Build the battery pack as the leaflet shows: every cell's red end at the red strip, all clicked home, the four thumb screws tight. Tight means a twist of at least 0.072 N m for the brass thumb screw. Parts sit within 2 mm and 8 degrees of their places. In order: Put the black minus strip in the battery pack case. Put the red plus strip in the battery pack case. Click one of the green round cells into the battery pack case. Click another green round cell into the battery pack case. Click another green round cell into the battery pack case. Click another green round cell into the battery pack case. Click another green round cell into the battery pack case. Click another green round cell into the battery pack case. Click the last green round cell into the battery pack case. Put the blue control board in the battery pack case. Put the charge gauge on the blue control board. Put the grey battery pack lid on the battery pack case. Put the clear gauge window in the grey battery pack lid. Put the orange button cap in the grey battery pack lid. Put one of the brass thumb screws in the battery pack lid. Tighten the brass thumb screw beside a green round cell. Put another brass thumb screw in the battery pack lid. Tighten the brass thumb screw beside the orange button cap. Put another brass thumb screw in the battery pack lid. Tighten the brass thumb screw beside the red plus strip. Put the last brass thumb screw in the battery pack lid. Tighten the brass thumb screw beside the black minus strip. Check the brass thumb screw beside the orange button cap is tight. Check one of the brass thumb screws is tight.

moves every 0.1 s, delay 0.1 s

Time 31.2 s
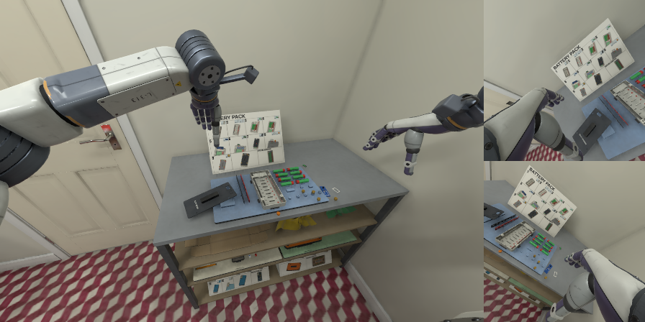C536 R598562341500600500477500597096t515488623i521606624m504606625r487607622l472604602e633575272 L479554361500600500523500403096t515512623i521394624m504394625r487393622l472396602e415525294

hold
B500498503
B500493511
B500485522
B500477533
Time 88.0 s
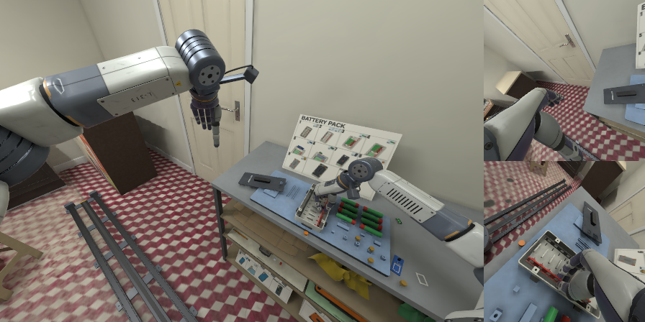C536 R581631353519597487420523555000t516540624i524553625m506552625r490543556l478541551e628586275 L479554361500600500523500403096t515512623i521394624m504394625r487393622l472396602e415525294

R501502500
hold
R500502500499500500500
hold
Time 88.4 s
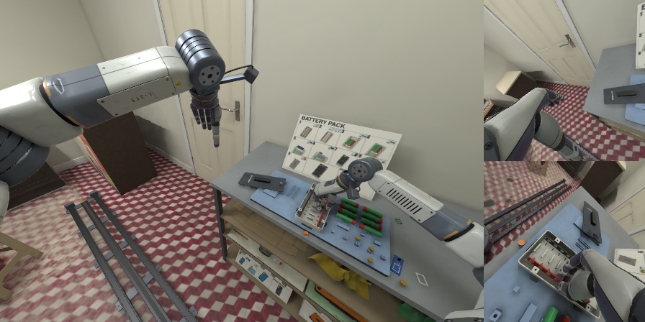C536 R581631353519597487420523555000t516540624i524553625m506552625r490543556l478541551e628586276 L479554361500600500523500403096t515512623i521394624m504394625r487393622l472396602e415525294

hold
hold
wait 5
Rt501500500i500503500m501503500l501500500
Rt501500500
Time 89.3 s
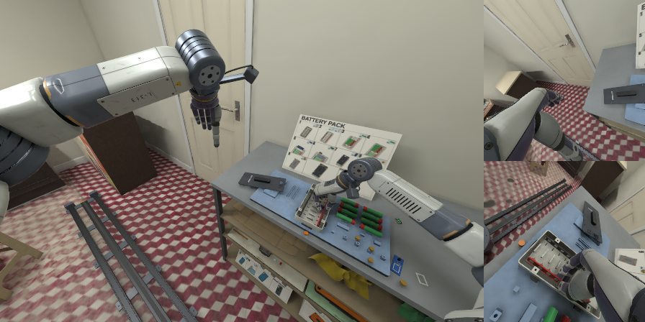C536 R581631353519597486420524555000t516540624i524553625m506553625r490543556l478541551e628586276 L479554361500600500523500403096t515512623i521394624m504394625r487393622l472396602e415525294

Rt500501500i499503500m501503500
Rt500501500i500503500m501503500
Ri501503500m500503500
Ri501503500m500503500
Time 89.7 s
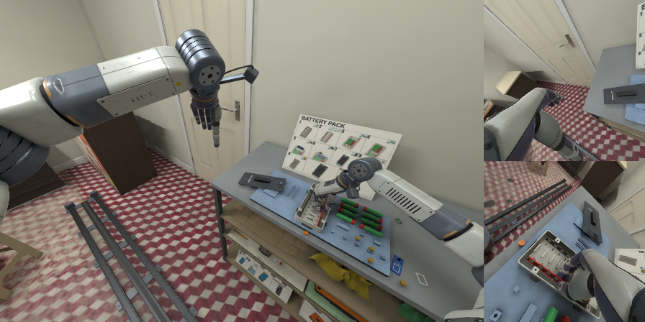C536 R581631353519597486420524555002t516540624i524558625m508557625r490543556l479541551e628586276 L479554361500600500523500403096t515512623i521394624m504394625r487393622l472396602e415525294

Ri501503500m500503500
hold
Rm500501500
hold
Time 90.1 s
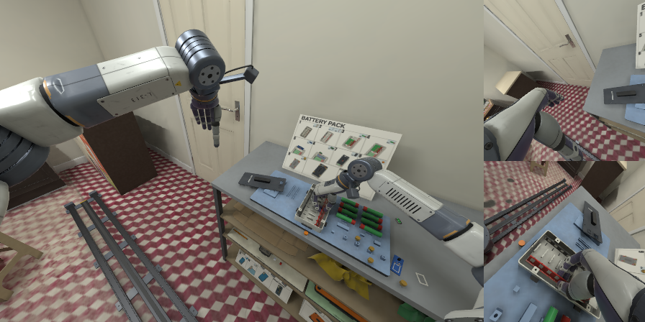C536 R581631353519597486420524555005t516540624i525561625m508561625r490543556l479541551e628586276 L479554361500600500523500403096t515512623i521394624m504394625r487393622l472396602e415525294

hold
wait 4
Ri498497500m498497500
hold
Ri498497500m499497500
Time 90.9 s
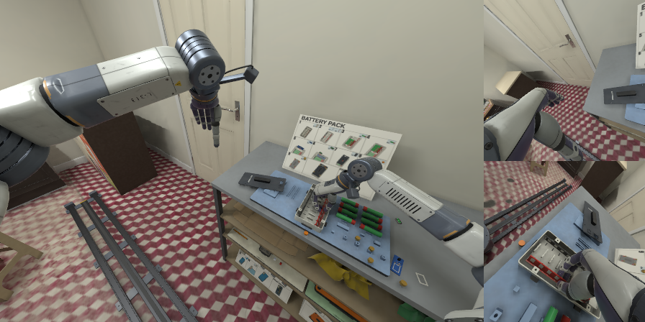C536 R581631353519597486420524555003t516540624i524559625m506558625r490543556l479541551e628586276 L479554361500600500523500403096t515512623i521394624m504394625r487393622l472396602e415525294

Ri498497500m499497500
Ri498497500m499497500
Ri498497500
Ri499499500m499498500
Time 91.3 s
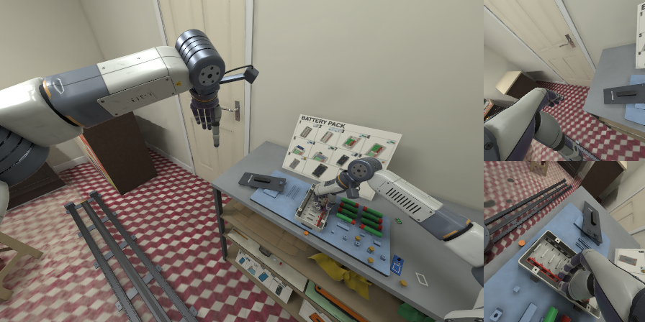C536 R581631353519597486420524555001t516540624i521556625m505556626r490543556l479541551e628586276 L479554361500600500523500403096t515512623i521394624m504394625r487393622l472396602e415525294

R501503500i499499500m499497500
Ri500499500m499497499
Ri500498500m499496499
Ri500499500m500497498
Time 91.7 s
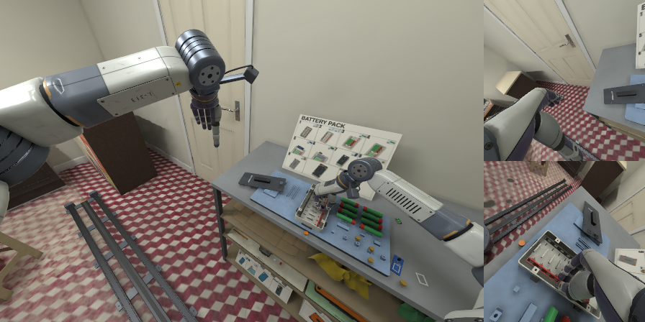C536 R581631353519597486420523555000t516540624i521556626m504554626r490543556l479541551e628586276 L479554361500600500523500403096t515512623i521394624m504394625r487393622l472396602e416525294

hold
Rt500501500i500502500m501499499
Rt500501500i500503500m500503500l501500500
Rt500499500i500503500m499503500
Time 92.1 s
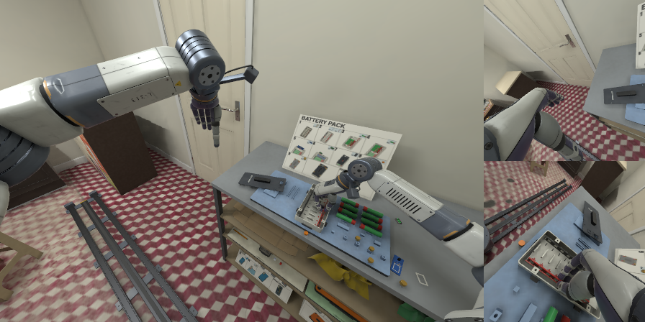C536 R581631353519597486420524555001t516540624i521557626m504556625r490543556l479541551e628586276 L479554361500600500523500403096t515512623i521394624m504394625r487393622l472396602e416525294

Rt500499500i500503500m499503500
Rt500499500m499503500
Ri500501500m500504500
Rm500502500
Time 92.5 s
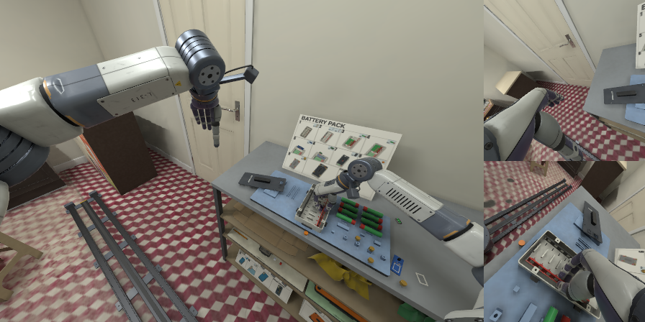C536 R581631353519597486420524555004t516540624i521560626m503559625r490543556l479541551e628586276 L479554361500600500523500403096t515512623i521394624m504394625r487393622l472396602e415525294

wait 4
R500500500
R500496500
R500493501
R500491501
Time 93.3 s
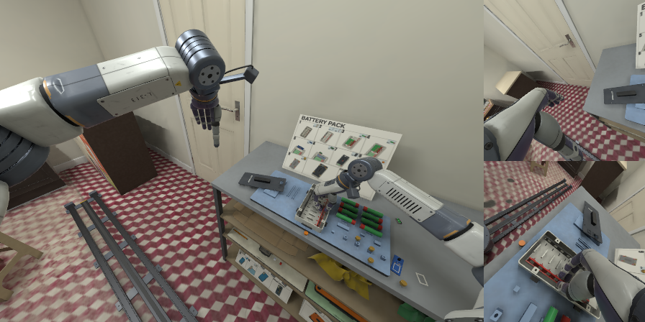C536 R581630352519597486420524555005t516539624i521559626m503560625r490543556l479541551e628586276 L479554361500600500523500403096t515512623i521394624m504394625r487393622l472396602e415525294

R500493500m501500500
Ri500501500m501501500
hold
hold
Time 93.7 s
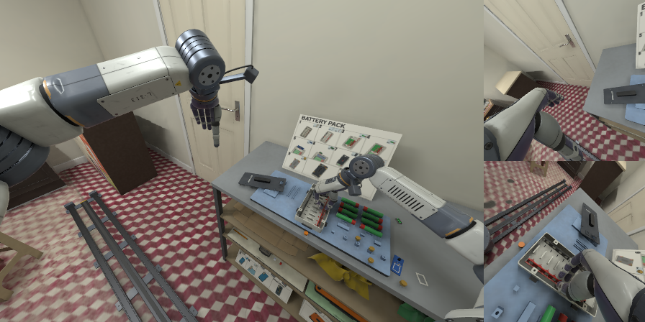C536 R581628352519597486420524555006t516539624i521560626m504561625r490543556l479541551e628585276 L479554361500600500523500403096t515512623i521394624m504394625r487393622l472396602e415525294

R500500500501500501500t499490500i503504500m502503500r500498507l500498506
R501500500t499485500i503509500m502509500
R501499499502501502500
R502499499502501504500
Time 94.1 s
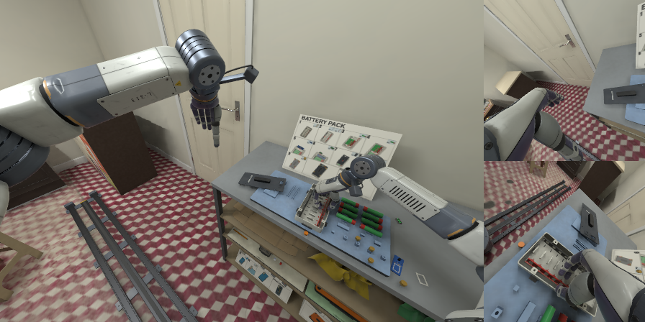C536 R581628352518598488420522555026t515527624i524568626m506568625r490541563l479539556e629584275 L479554361500600500523500403096t515512623i521394624m504394625r487393622l472396602e415525294

R502499498503501505500i500502500r500500502l500500502
R503499498503501505500
R502499498504501504500r500500502l500500502
R502498498504501505500
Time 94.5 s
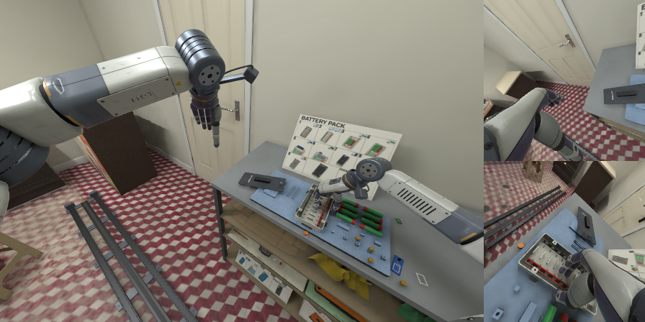C536 R582627352511599492419514557030t514524624i524570626m506570625r490541565l479539558e631582271 L479554361500600500523500403096t515512623i521394624m504394625r487393622l472396602e415525294

R502499498504501505500r500499501l500500501e505495488
R503499498504501505500r500499501
R503499498504501505500
R503499498504501505500
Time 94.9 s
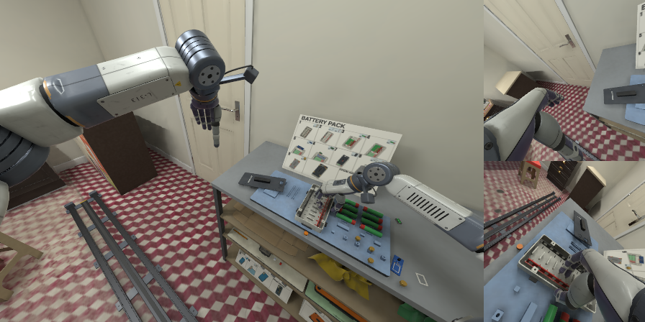C536 R582627351505600497419505559030t514524624i524570626m506570625r490540566l478539559e632582266 L479554361500600500523500403096t515512623i521394624m504394625r487393622l472396602e415525294

R502500498503501504500
R502503498502501503500
R502508498501501502500
R503511498
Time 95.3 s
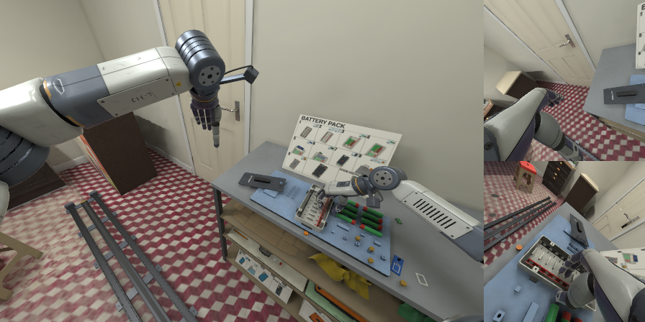C536 R583628351500600500420500560030t514524624i524570626m506570625r490540566l478539559e632586262 L479554361500600500523500403096t515512623i521394624m504394625r487393622l472396602e415525294

R503509498
R504504498
R504502497
R504501497
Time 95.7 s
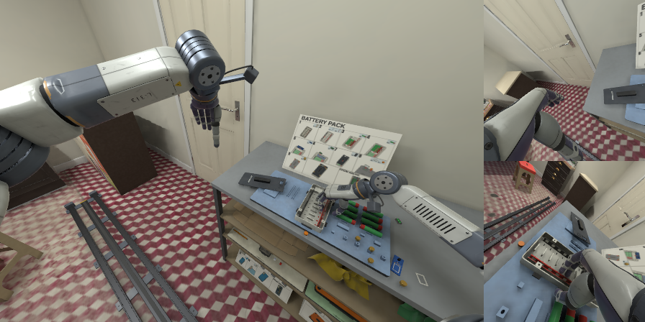C536 R584630350500600500420500560030t514524624i524570626m506570625r490540566l478539559e632587261 L479554361500600500523500403096t515512623i521394624m504394625r487393622l472396602e415525294

R502500497
hold
R501500499
hold
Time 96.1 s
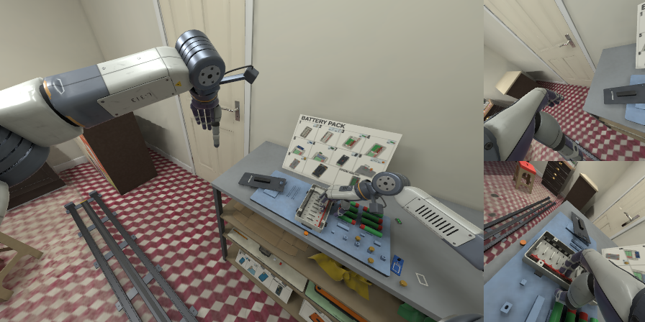C536 R585630349500600500420500560031t514524624i524570626m506571625r490540566l478539559e632588260 L479554361500600500523500403096t515512623i521394624m504394625r487393622l472396602e415525294

R500500500
R499499501
R498498502
R498497502
R497494502
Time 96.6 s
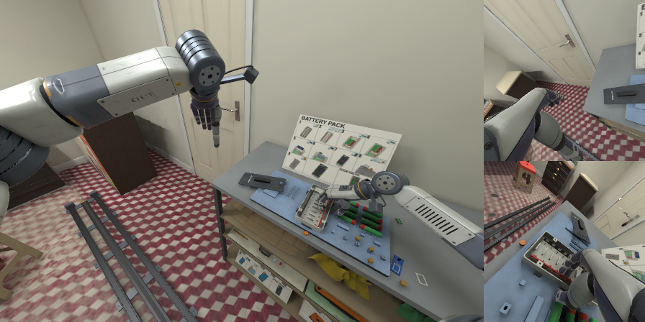C536 R584629350500600500420500560031t514524624i524570626m506570625r490540566l478539559e632587260 L479554361500600500523500403096t515512623i521394624m504394625r487393622l472396602e415525294

R498491501
R498490501
R499492501
R500495501
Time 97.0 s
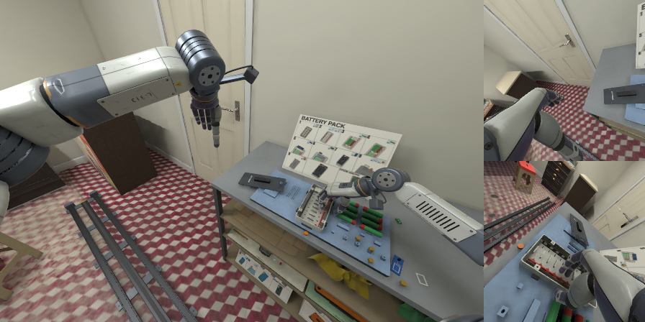C536 R584626350500600500420500560031t514524624i524570626m506570625r490540566l478539559e632586261 L479554361500600500523500403096t515512623i521394624m504394625r487393622l472396602e415525294

R500497500
hold
hold
hold
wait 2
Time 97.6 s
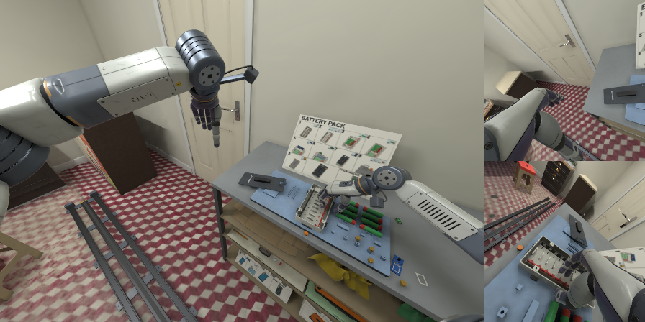C536 R584626350500600500420500560031t514524624i524570626m506570625r490540566l478539559e632586262 L479554361500600500523500403096t515512623i521394624m504394625r487393622l472396602e415525294

Rt501499500i500502500m500499500
Rt501491502i499511502m500491494
Rt500479502i496523502m499478478
Rt500470500i494528499m500478463
Rt500473497i494523496m501485460
Ri495513496m501494476
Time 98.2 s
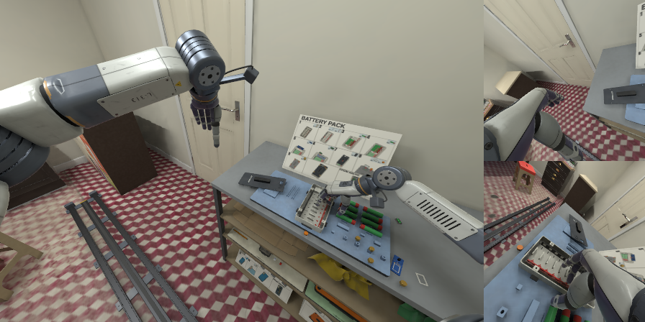C536 R584626350500600500420500560062t515495625i518600626m506545587r490540566l478539559e632586262 L479554361500600500523500403096t515512623i521394624m504394625r487393622l472396602e415525294

Rm500499488
Rm500500495
hold
R501500500t500511501i500489501
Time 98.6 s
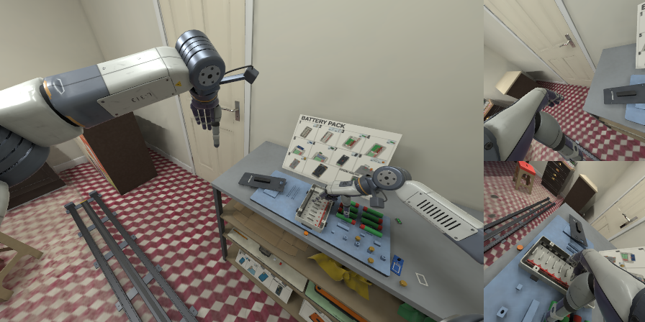C536 R584626350500600500420500560071t515488623i515606624m506544575r490540566l478539559e632586262 L479554361500600500523500403096t515512623i521394624m504394625r487393622l472396602e415525294

R502500500500501500500i500488502
R504500500500503500500t500513500i500487500
R506500500500506499500t500510496i500487490
R510500500499509498500t500512489i500488486
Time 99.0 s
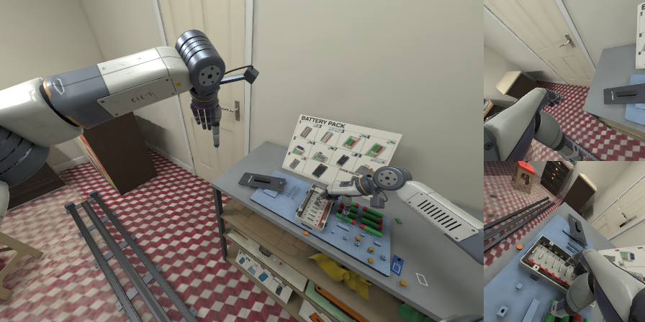C536 R585626350500600500422500562050t515502624i515591625m506544575r490540566l478539559e632586260 L479554361500600500523500403096t515512623i521394624m504394625r487393622l472396602e415525294

R513500500498512498500t501512483i501490484e502498493
R518500500498517498500t501510486i501490491e502498491
R522501500497521497500t501512492i501490496e502499490
R528501499496526497500t501510498i502488500
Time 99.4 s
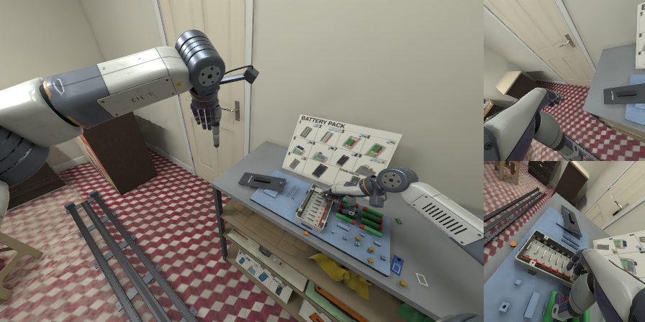C536 R591626350502600498435503576027t516517607i516575608m506544575r490540566l478539559e633586257 L479554361500600500523500403096t515512623i521394624m504394625r487393622l472396602e415525294

R533500500495529497500i500499500
R536500500494532497500t500502499i500499499m500500498r500500499l501500499
R537500500493533497500t500504500i500496500m500500499r500500501l501500500
R538501500493534498500t499496499i501495499r499500500
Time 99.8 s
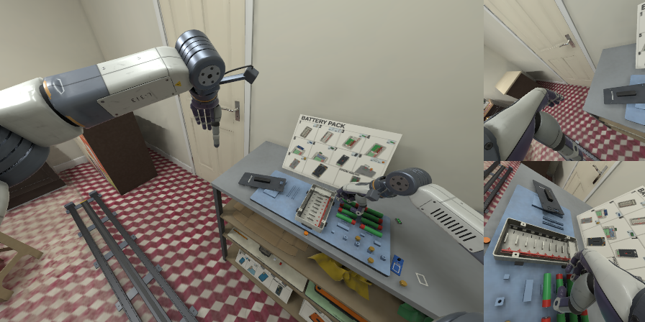C536 R603626350503599489470511595016t517525606i517569607m506544574r490540565l479539559e633586254 L479554361500600500523500403096t515512623i521394624m504394625r487393622l472396602e415525294

R539501500493534498500t500501499i501492498m500500498r500501498l500500498
R539501500493534499500t500503500i500499500m500500501r500501500l500500501
R539500499493535500500t501503501i500500501r500500501l500500501
R537501499493533501500t501503501
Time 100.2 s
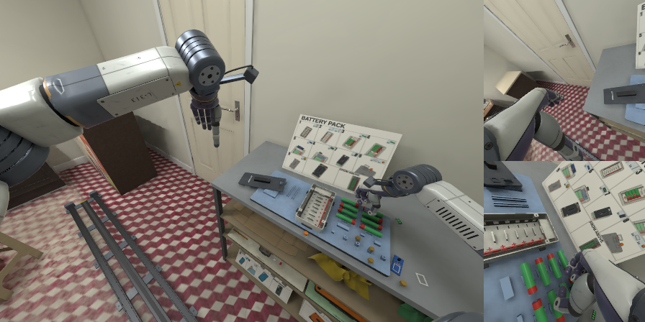C536 R619626349497598479515521597011t517527606i518563607m506543573r490541565l479539559e633585256 L479554361500600500523500403096t515512623i521394624m504394625r487393622l472396602e415525294

R535502499494530501500t500501499i500497499m500501500r500500499l500500499e503488508
R531506499495526501500t500502500i499500500r500499500l500499500
R524510499496521501500i500501500r500499500
R515513500497514501500m500500501r500500501l500500501
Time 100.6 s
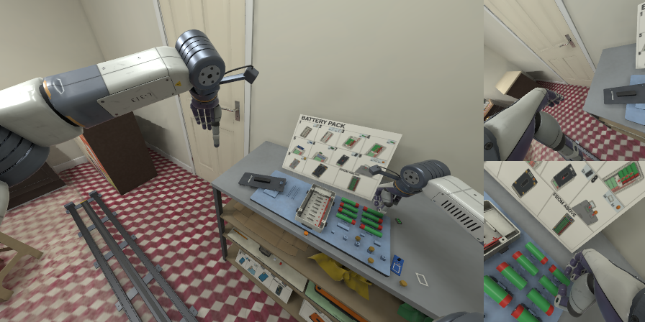C536 R632628348484596475553529580009t517530606i518564607m506544574r490540566l478539560e634582258 L479554361500600500523500403096t515512623i521394624m504394625r487393622l472396602e415525294

R508512500
R503509500500502500500
hold
R500502500
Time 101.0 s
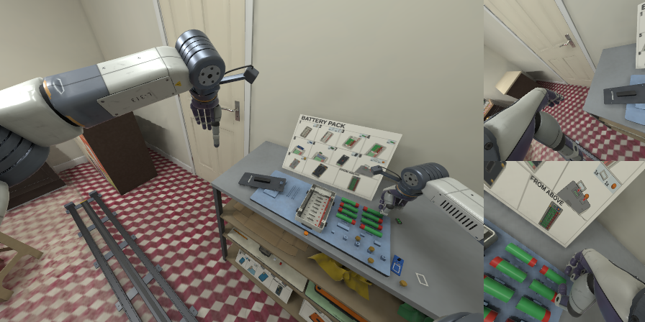C536 R634632348482595475557530576009t517530607i518564608m506544574r490540567l478539560e634582258 L479554361500600500523500403096t515512623i521394624m504394625r487393622l472396602e415525294

hold
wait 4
R500501500
R500503499
R499507498
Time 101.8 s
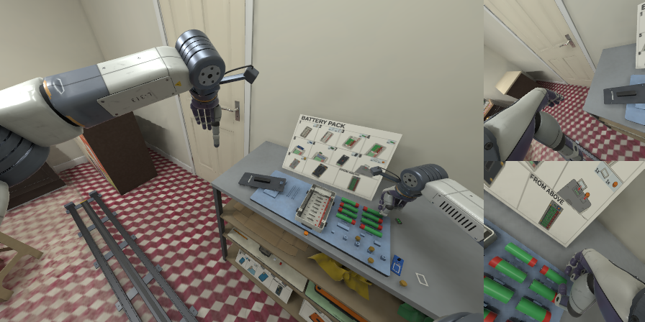C536 R634632349483595475557530576009t517530607i518564608m506544574r490540567l478539560e634582258 L479554361500600500523500403096t515512623i521394624m504394625r487393622l472396602e415525294

R499510498
R500511499500500501500
R500509500
R500506500
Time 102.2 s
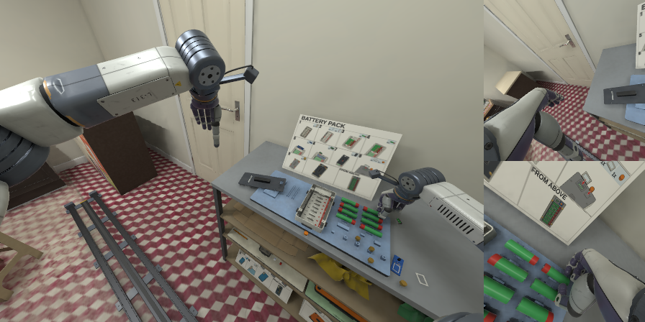C536 R634636348482595475557531576009t517530607i518564608m506544574r490540567l478539560e634583258 L479554361500600500523500403096t515512623i521394624m504394625r487393622l472396602e415525294

hold
R500501500
hold
hold
Rt500505500i500496501
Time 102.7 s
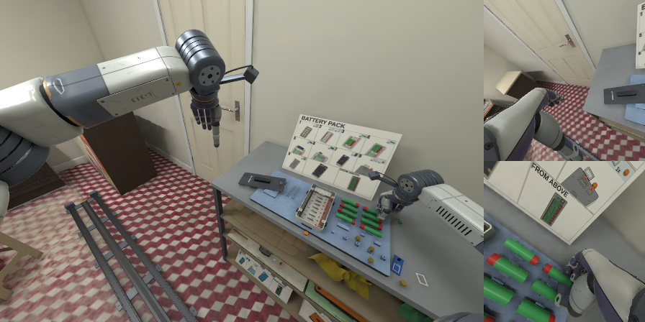C536 R634637348482595475557531576009t517530607i518564607m506544574r490540567l478539560e634584258 L479554361500600500523500403096t515512623i521394624m504394625r487393622l472396602e415525294

hold
Ri500495501
Rt500499499i500498499
Rt501504497i501494496m500500498r500500498l501500498
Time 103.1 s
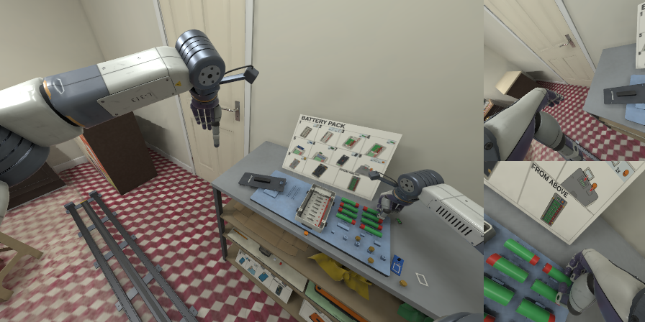C536 R634636348482595475557531576005t517533607i518561609m506544574r490540567l478539560e634584258 L479554361500600500523500403096t515512623i521394624m504394625r487393622l472396602e415525294

Rt501509495i502491494m500500497r500500497
Rt501511495i502490495m500500497r500500497l501500497
Rt501512495i502489495m500500497r500500497
Rm500500497r500500497l501500497
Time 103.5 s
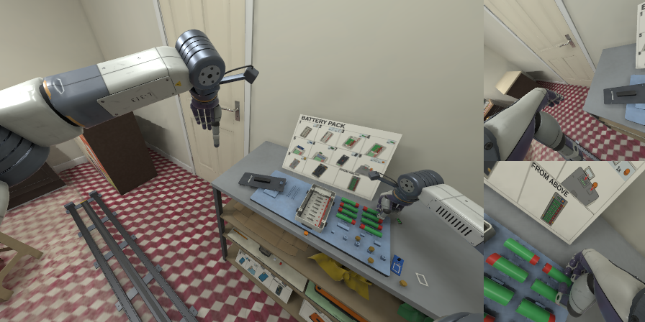C536 R634637348482595475557531576004t518533606i518561608m506544570r490540563l479539557e634584258 L479554361500600500523500403096t515512623i521394624m504394625r487393622l472396602e415525294

Rt501512494m500500497r500500497
Rm500500497r500500497l500500498
Rm500500497r500500497l500500498
R500499500
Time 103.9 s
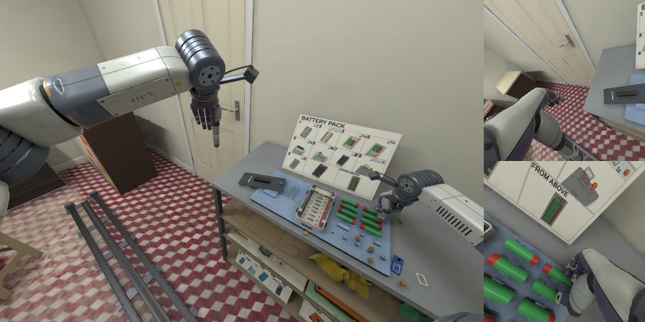C536 R634637348482595475557531576004t518533606i518561608m506544567r490540560l479539554e634584258 L479554361500600500523500403096t515512623i521394624m504394625r487393622l472396602e415525294

R500497500m500500497r500501498l500501498
R500492500
R500487500
R500480500m500501498r500501499l500501499
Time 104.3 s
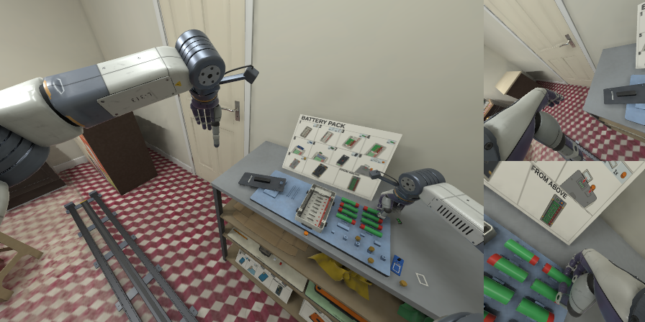C536 R634634348482595475557531576004t518533606i518561608m506544564r490541558l479540552e634583258 L479554361500600500523500403096t515512623i521394624m504394625r487393622l472396602e415525294

R500475500
R497474500500497499500
R493477500501493499500r499501499l500501499
R488484499502486499500
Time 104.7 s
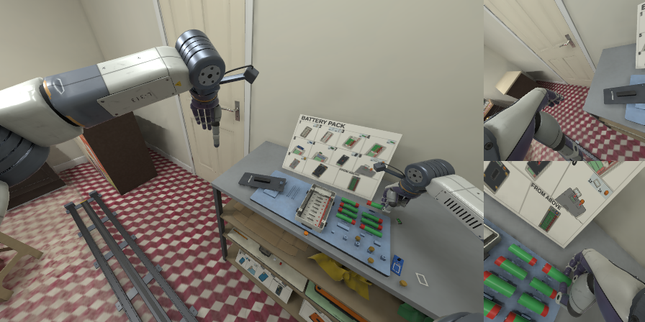C536 R633625348484595475554530579005t518533606i518561608m506545562r490542557l478541551e634582258 L479554361500600500523500403096t515512623i521394624m504394625r487393622l472396602e415525294

R483492499503481499500
R478498498505474498500e499507490
R473499498506469498500
R471500497507466499500
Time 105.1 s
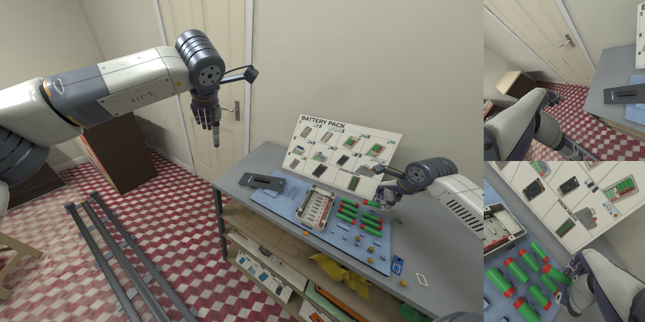C536 R625623347494597477527524593005t518533606i518561608m506545562r490542556l478542551e634584255 L479554361500600500523500403096t515512623i521394624m504394625r487393622l472396602e415525294

R470500497508466500500
R471500497508466501500
R470500497507465502500
R471500497507464503500
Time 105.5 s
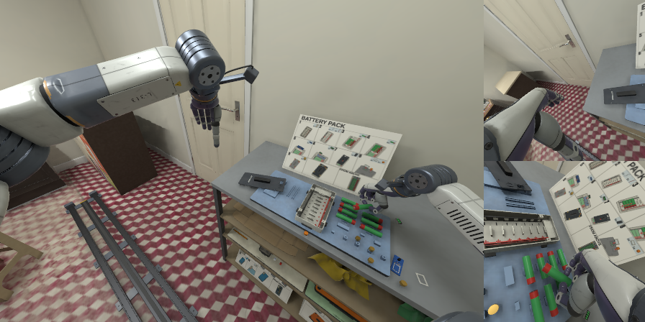C536 R612623346503599487475513596005t518533606i518561608m506545562r490542556l478542551e632589251 L479554361500600500523500403096t515512623i521394624m504394625r487393622l472396602e415525294

R471500498507464504500
R471500497506465505500
R472500497506465505500
R472500497505465506500
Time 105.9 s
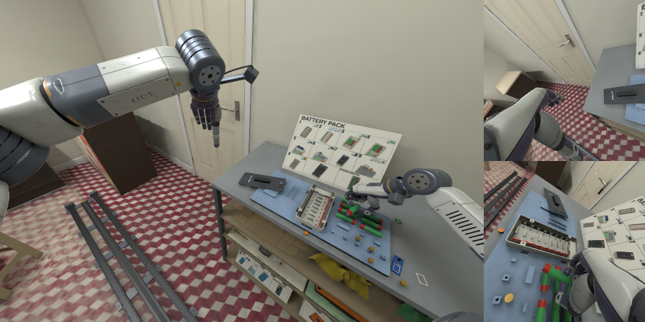C536 R603623346501600496438504578005t518533606i518561608m506545562r490542556l478542551e631591252 L479554361500600500523500403096t515512623i521394624m504394625r487393622l472396602e415525294

R472500498505464506500e501494515
R472500499504465507500
R473500499503465507500
R472500498502465508500
